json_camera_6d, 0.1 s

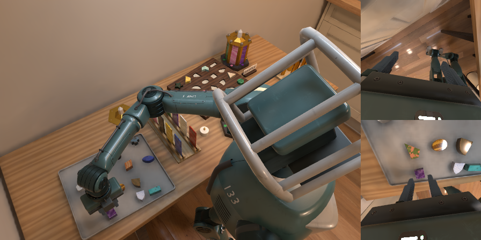R -231 282 864, 0 62 79, 81 -46 37, 35. L -112 472 506, 0 62 78, 10 -78 62, 110. Base. Camera 922, 0 -62 -78
{"right": {"position": [-0.231, 0.282, 0.864], "rotation": [-0.589, -0.636, 0.499, 0.808, -0.461, 0.366], "gripper": 0.035}, "left": {"position": [-0.112, 0.472, 0.506], "rotation": [-0.995, -0.080, 0.060, 0.100, -0.780, 0.618], "gripper": 0.110}, "base": [0.000, 0.000, 0.000]}

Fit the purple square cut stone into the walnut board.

{"right": {"position": [-0.234, 0.299, 0.882], "rotation": [-0.590, -0.636, 0.498, 0.807, -0.457, 0.373], "gripper": 0.035}, "left": {"position": [-0.112, 0.471, 0.506], "rotation": [-0.995, -0.080, 0.060, 0.100, -0.780, 0.618], "gripper": 0.110}, "base": [0.000, 0.000, 0.000]}
